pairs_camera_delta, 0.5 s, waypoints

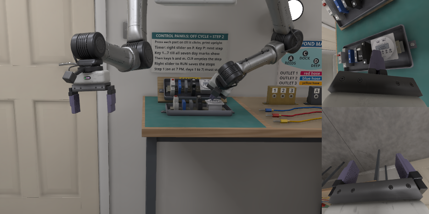R -189 3 977, 5 99 14, -98 3 18, 94. L 227 -52 1490, -24 45 86, 80 59 -9, 0. Base. Camera 377, 2 -97 -24

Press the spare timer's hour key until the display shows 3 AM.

R: position x=+0 y=+0 z=+0 | L: position x=+11 y=-4 z=+19 grip=+1 | base forward=+0 left=+0 turn_left=+0.0
